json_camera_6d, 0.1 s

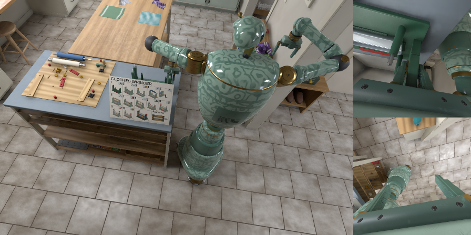R 701 -418 1304, -8 53 84, 99 16 0, 110. L -50 -270 1522, -15 93 33, 99 16 0, 28. Base. Camera 1219, 9 -54 -84
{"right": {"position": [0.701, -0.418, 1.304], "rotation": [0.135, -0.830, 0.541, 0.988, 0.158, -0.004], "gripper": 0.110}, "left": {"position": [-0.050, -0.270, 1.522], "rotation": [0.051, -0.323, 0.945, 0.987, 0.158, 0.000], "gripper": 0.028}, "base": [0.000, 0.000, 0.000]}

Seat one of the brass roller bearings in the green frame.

{"right": {"position": [0.701, -0.418, 1.304], "rotation": [0.135, -0.831, 0.540, 0.987, 0.158, -0.004], "gripper": 0.110}, "left": {"position": [-0.051, -0.268, 1.524], "rotation": [0.051, -0.321, 0.946, 0.987, 0.158, 0.001], "gripper": 0.000}, "base": [0.000, 0.000, 0.000]}
